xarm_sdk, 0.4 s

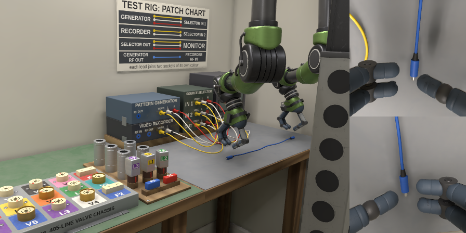R 205 -378 44, 2 -4 -100, 99 -10 3, 19, tips 0 -19 129, 12 17 130, -12 17 131. L 251 46 44, 13 -1 -99, -98 12 -13, 19, tips 0 18 129, 12 -17 130, -12 -17 130. Base. Camera -388 1056 413, 66 -72 -21, -74 -68 3
right.set_servo_cartesian([204.9, -377.9, 44.1, 178.5, 2.4, 84.0])
right.set_gripper_position(126)
right.move_thumb(0.0, -18.6, 129.2)
right.move_index(11.5, 17.3, 130.3)
right.move_middle(-11.5, 17.1, 130.6)
left.set_servo_cartesian([250.8, 45.7, 44.0, -172.5, 0.4, -96.9])
left.set_gripper_position(125)
left.move_thumb(0.0, 18.3, 129.3)
left.move_index(11.5, -17.1, 130.4)
left.move_middle(-11.5, -17.4, 130.3)
base.move(0.0, 0.0, 0.0)

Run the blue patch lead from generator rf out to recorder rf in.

right.set_servo_cartesian([200.4, -379.8, 11.2, 177.1, 3.8, 83.4])
right.set_gripper_position(127)
right.move_thumb(0.0, -18.4, 129.1)
right.move_index(11.5, 17.2, 130.2)
right.move_middle(-11.5, 17.8, 130.3)
left.set_servo_cartesian([247.1, 48.3, 11.5, -176.8, 4.4, -94.7])
left.set_gripper_position(124)
left.move_thumb(0.0, 18.4, 129.2)
left.move_index(11.5, -17.2, 130.4)
left.move_middle(-11.5, -17.5, 130.2)
base.move(-0.1, 0.0, 0.0)
